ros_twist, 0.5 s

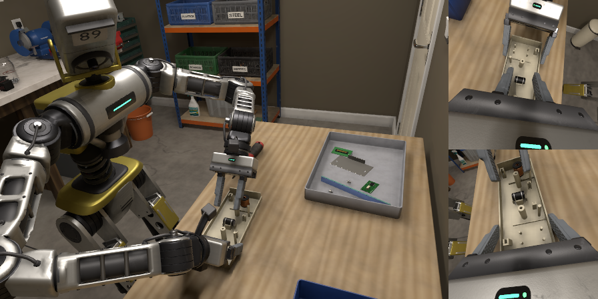R 424 -141 19, -1 77 -63, 100 2 0, 99. L 422 -65 78, 1 -68 -73, -100 -2 0, 41. Base. Camera 719 -639 622, -38 77 -51, 91 39 -10

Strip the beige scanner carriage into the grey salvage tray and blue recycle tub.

right_twist: {linear: {x: 0.000, y: 0.000, z: 0.000}, angular: {x: 0.00, y: 0.00, z: 0.00}}
right_gripper: {position: 0.089}
left_twist: {linear: {x: 0.000, y: -0.001, z: -0.031}, angular: {x: 0.01, y: 0.00, z: -0.01}}
left_gripper: {position: 0.041}
cmd_vel: {linear: {x: 0.000, y: 0.000}, angular: {z: 0.000}}
